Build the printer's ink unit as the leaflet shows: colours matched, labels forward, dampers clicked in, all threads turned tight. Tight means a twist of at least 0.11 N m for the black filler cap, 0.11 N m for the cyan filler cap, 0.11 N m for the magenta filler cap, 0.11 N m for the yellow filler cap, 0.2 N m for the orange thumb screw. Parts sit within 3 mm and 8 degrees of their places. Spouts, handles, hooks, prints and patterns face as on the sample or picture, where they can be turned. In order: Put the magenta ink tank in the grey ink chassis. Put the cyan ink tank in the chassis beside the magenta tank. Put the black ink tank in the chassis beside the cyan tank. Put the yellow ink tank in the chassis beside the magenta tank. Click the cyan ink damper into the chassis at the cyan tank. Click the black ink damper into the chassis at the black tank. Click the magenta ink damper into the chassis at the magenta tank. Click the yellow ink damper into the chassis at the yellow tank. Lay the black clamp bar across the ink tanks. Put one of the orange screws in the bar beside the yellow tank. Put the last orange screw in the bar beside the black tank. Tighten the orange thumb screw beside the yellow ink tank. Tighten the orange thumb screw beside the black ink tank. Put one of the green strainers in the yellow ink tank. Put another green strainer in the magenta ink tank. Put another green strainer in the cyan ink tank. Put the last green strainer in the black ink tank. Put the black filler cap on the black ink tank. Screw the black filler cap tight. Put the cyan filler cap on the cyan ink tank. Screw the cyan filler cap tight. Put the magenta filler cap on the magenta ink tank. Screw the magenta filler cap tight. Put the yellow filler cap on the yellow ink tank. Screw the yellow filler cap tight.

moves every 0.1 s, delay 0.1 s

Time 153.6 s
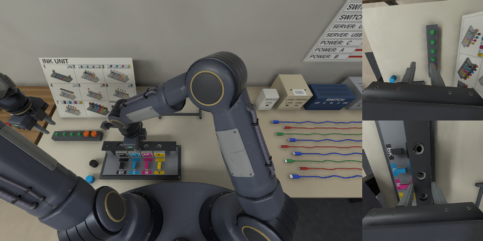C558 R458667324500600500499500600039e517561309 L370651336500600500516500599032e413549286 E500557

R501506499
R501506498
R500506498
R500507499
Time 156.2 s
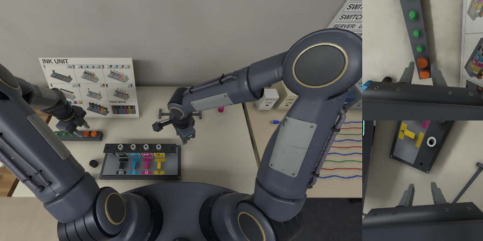C558 R507658330500600500445499584038e563548304 L388677346500600500526500597038e413558303 E500557

R556494505500482500500
R555494505500482499500
R556494506500482499500
R555494506500482500500
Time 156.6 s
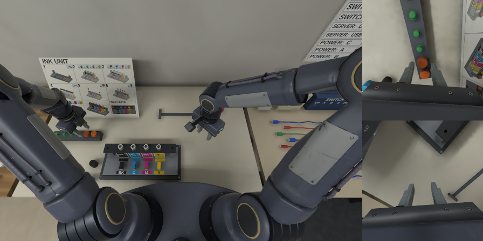C558 R530655333500600500426500567038e578546294 L388677346500600500526500597038e413558303 E500557

R556494506500482500500
R555495505500482499500
R551495505500483499500
R541496504500486500500
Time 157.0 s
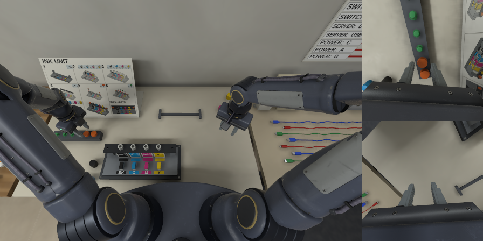C558 R553652336500600500411500546038e586545283 L388677346500600500526500597038e413558303 E500557

R526498503500491500500
R513500500
hold
R501500499
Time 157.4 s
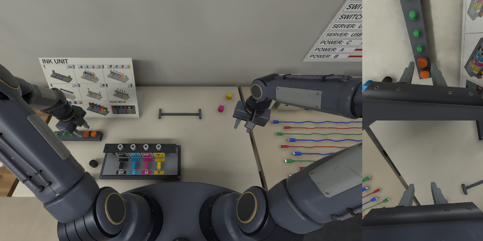C558 R562651337500600500407500536038e587545281 L388677346500600500526500597038e413558303 E500557

hold
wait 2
R499502499
R499502499500499500500 L499501499
hold
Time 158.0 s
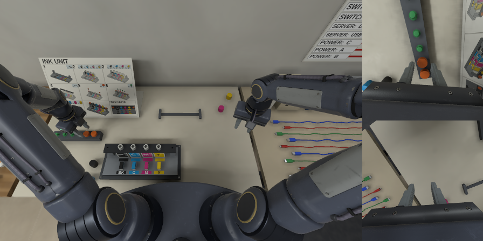C558 R562651337500600500407500536038e587545281 L388677346500600500526500597038e413558303 E500557

hold
hold
L501507499500500501500
L502513499
L502516499
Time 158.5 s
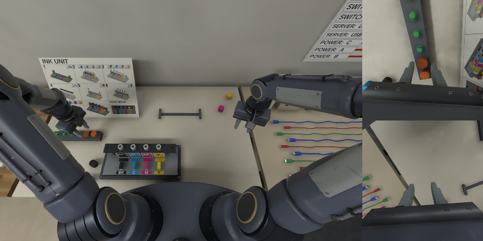C558 R562651337500600500406500535038e587545281 L388678346500600500526500597038e413560304 E500557

L500515499
L500510499
hold
hold
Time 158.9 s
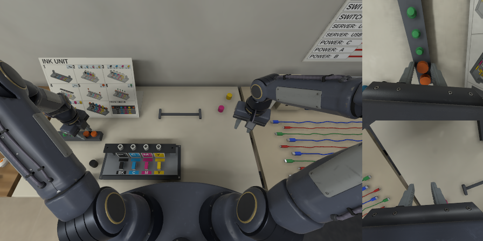C558 R562651337500600500406500535038e587545281 L388683346500600500526500597038e412562306 E500557

L500500499500500500462
hold
hold
hold
hold
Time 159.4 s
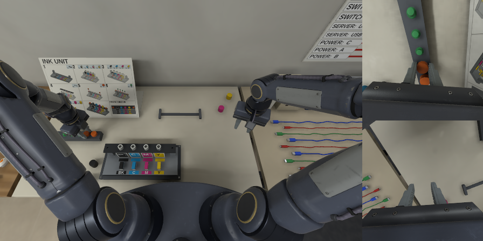C558 R562651337500600500406500535038e587545281 L388683346500600500526500597025e412562306 E500557

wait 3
L501494499
L502485499
L509475497500501500500
L520470495500503500500
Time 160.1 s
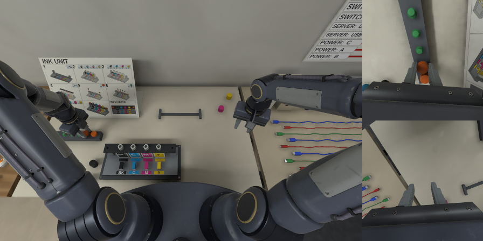C558 R562651337500600500406500535038e587545281 L388679346499600500526500597025e414558303 E500557

L535472492500506500500
L547478490499508500500
L554484488499509500500
L555486487500509500500
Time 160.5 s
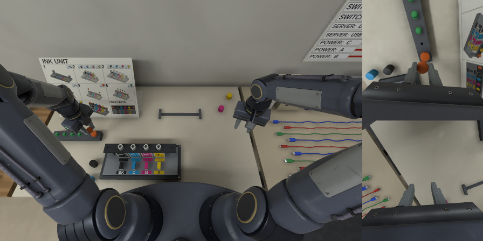C558 R562651337500600500406500535038e587545281 L404668343499600500535501594025e422549295 E500557

L554487487500509499500
L555488487500508499500
L555489487500508500500
L554490487500509500500
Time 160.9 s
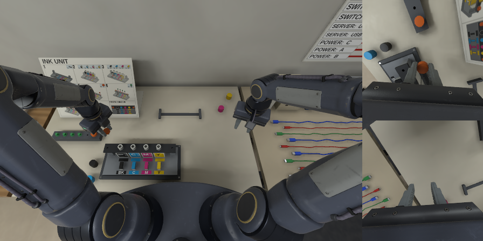C558 R562651337500600500406500535038e587545281 L426663338499600500546500589025e429543289 E500557

L556490487499509500500
L554491487500509499500
L554493487500508499500
L555494487500509499500
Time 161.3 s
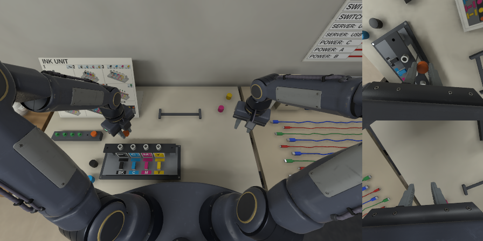C558 R562651337500600500406500535038e587545281 L449658333499600500557500582025e436540285 E500557

L557495487499509500500
L557496487500509500500
L556499487500508499500
L554503487500508499500
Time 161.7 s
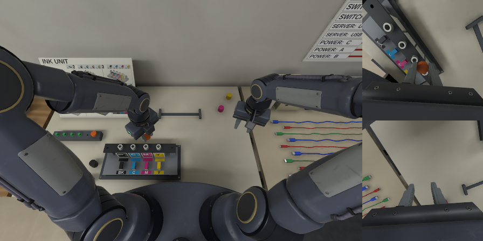C558 R562651337500600500406500535038e587545281 L472656329499600500567501574025e445539287 E500557

L548510489500508499500
L537516491500507499500e525507516
L522519494500504499500e518507516
L508518497500502500500
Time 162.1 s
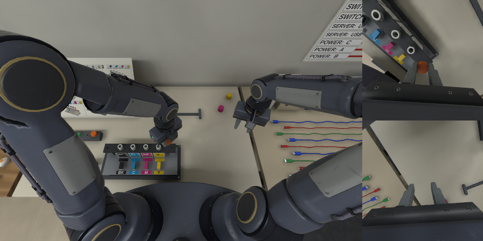C558 R562651337500600500406500535038e587545281 L491661325499600500574501567025e456542293 E500557

L500512499
L499505499
hold
hold
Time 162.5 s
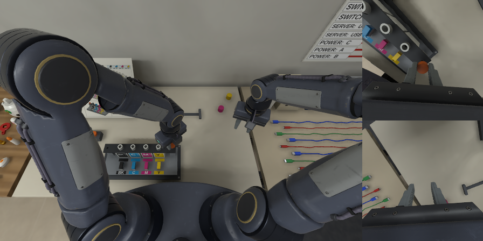C558 R562652337500600500406500535038e587545281 L491665324499600500575501566025e458543295 E500557

hold
hold
hold
L498501499
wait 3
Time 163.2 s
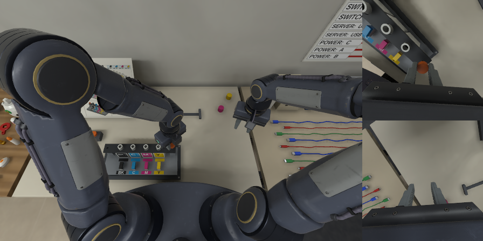C558 R562652337500600500406500535038e587545281 L491665324499600500575501566025e458543295 E500557

hold
L500502499
L500504499
L500505499
L499506499
L499507499
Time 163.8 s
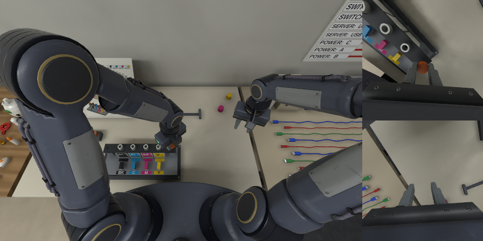C558 R562652337500600500406500535038e587545281 L491666324499600500575501566025e459543296 E500557

L499507499
L499507499
L500506499501500499500
L500504499
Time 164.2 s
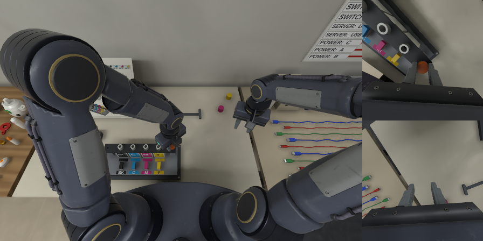C558 R562652337500600500406500535038e587545281 L491669324499600500575501566025e460544297 E500557

hold
hold
L499502499500500500510
hold
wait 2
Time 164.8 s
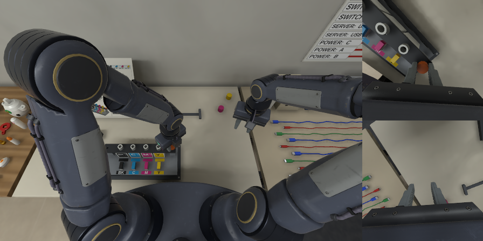C558 R562652337500600500406500535038e587545281 L491669324500600500575500566032e460544297 E500557

hold
hold
L500495499
L500487499
L496477501500499500500
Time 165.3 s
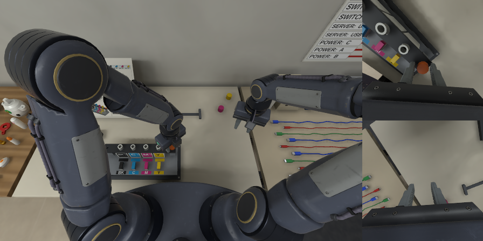C558 R562652337500600500406500535038e587545281 L491668324500600500575500566035e459543296 E500557

L488469502500496500500
L475473505500492500503
L459487509500487500500
L448500512500483500500
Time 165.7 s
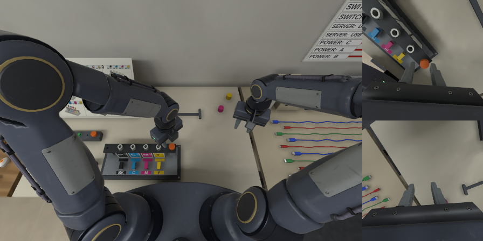C558 R562652337500600500406500535038e587545281 L484657326500600500570500572035e448540288 E500557

L444505513500482500500
L446506512500483500500
L445507512500482500500
L445508512501482501500
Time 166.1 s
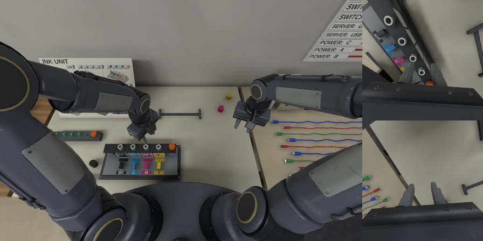C558 R562652337500600500406500535038e587545281 L462658331500600500549500587038e439540287 E500557

L445509512501482501500
L446510512500483500500
L445511512500482500500
L445511513500482501500
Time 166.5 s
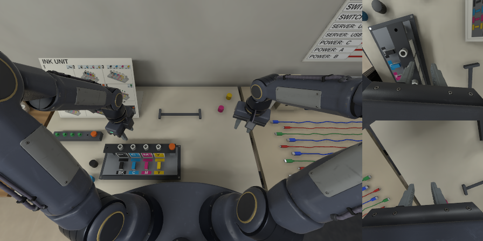C558 R562652337500600500406500535038e587545281 L439662336501600500526500597038e433542290 E500557

L446511512500482501500
L448513512500483500500
L449514512501483500500
L448517512501483500500
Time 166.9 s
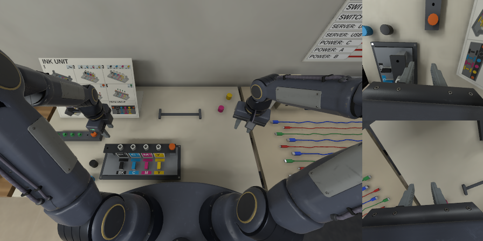C558 R562652337500600500406500535038e587545281 L417667342500600499500501600038e427547296 E500557

L449519511500483501500
L460520508500485501500
L474518505500489500500
L487513502501494500500
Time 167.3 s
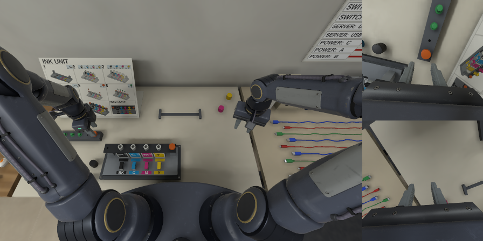C558 R562652337500600500406500535038e587545281 L399674346500600499477501597038e421555304 E500557

hold
L500502500
hold
hold
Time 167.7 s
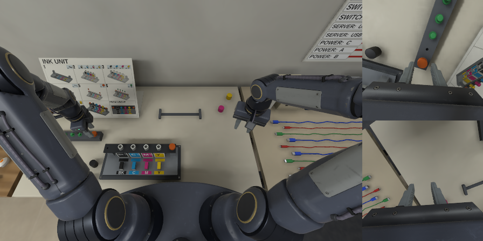C558 R562652337500600500406500535038e587545281 L396677346500600500474500597038e420556305 E500557

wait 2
L501500499
hold
L501500499
hold
